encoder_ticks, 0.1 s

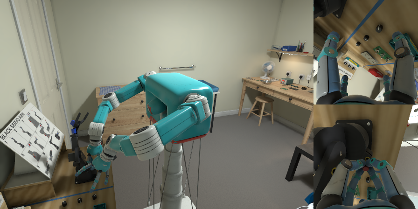R joints 70 14 -74 71 61 -80 -57, 498 -11 901, 18 -2 -98, -61 78 -12, 8, tips 0 -9 122, 9 0 123, 0 12 122, -13 0 122. L joints 79 43 -99 106 -141 59 -86, 517 144 934, 57 -6 -82, -82 10 -57, 126, tips 0 73 123, 73 0 123, 0 -73 123, -73 0 123. Torso joints 539. Base. Camera 504 897 1595, -37 -85 -38, -92 39 0
2843,2204,1206,2851,2738,1140,1396,8,0,-9,122,9,0,123,0,12,122,-13,0,122,2949,2542,921,3254,446,2721,1074,126,0,73,123,73,0,123,0,-73,123,-73,0,123,539,0,0,2048

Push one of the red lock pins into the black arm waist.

2842,2205,1205,2853,2738,1139,1397,0,-1,-2,118,-6,4,114,-5,-8,110,8,4,110,2950,2542,921,3254,447,2721,1073,126,0,73,123,73,0,124,0,-73,123,-73,0,123,539,0,0,2048
